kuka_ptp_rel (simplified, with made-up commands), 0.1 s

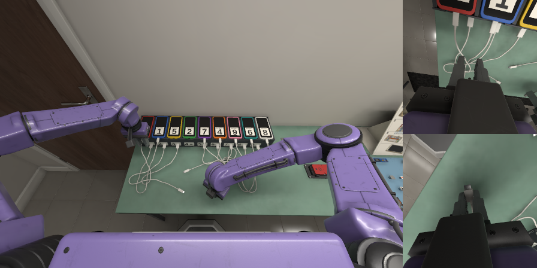R joints 81 29 61 123 -94 -80 -16, 292 -57 844, 0 1 -100, 62 78 0, 15. L joints 107 55 55 106 72 81 -157, 481 263 952, -1 0 -100, -1 -100 0, 22. Torso joints 832. Base. Head 0 55. Camera 122 0 1537, 57 0 -82, 0 -100 0

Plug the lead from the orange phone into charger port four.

R: PTP_REL {A1 -0.03, A2 0.07, A3 0.27, A4 0.16, A5 0.23, A6 -0.35, A7 0.13}
R: GRIP(0.0)
